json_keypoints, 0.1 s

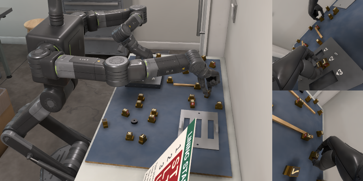R 719 -63 915, 24 -10 -97, 38 92 0, 11, tips 15 27 124, 15 64 125, 6 43 74, -10 40 66, -21 40 59. L 416 70 930, 3 8 -100, -100 1 -2, 7, tips 14 -31 124, 15 -61 125, 7 -45 63, -10 -43 56, -22 -41 51. Base. Camera 639 -1216 1670, -18 82 -55, 98 18 -5
{"right": {"points": [691.0, -51.7, 1031.0, 713.4, -77.9, 915.0, 725.5, -48.9, 915.0], "thumb": [14.7, 27.4, 124.3], "index": [15.2, 64.4, 125.1], "middle": [6.1, 43.3, 73.9], "ring": [-9.8, 39.9, 66.4], "little": [-21.1, 39.6, 59.3]}, "left": {"points": [413.3, 60.1, 1049.8, 402.7, 70.3, 929.9, 429.9, 69.9, 930.6], "thumb": [14.5, -30.7, 123.7], "index": [15.5, -61.0, 124.9], "middle": [6.7, -44.9, 63.0], "ring": [-10.1, -43.3, 55.8], "little": [-21.9, -41.5, 51.0]}, "base": [0.0, 0.0, 0.000]}

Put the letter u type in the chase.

{"right": {"points": [691.0, -51.7, 1031.1, 713.6, -77.5, 915.1, 725.4, -49.3, 915.1], "thumb": [14.8, 26.7, 124.3], "index": [15.2, 60.4, 125.1], "middle": [5.7, 43.5, 73.8], "ring": [-9.8, 39.8, 66.3], "little": [-20.9, 39.6, 59.4]}, "left": {"points": [413.5, 56.7, 1048.6, 406.4, 67.0, 928.9, 426.4, 66.7, 929.3], "thumb": [16.0, -40.5, 121.2], "index": [16.5, -52.4, 122.3], "middle": [6.6, -44.4, 63.3], "ring": [-10.4, -42.7, 55.9], "little": [-21.2, -40.6, 51.7]}, "base": [0.1, 0.0, 0.000]}
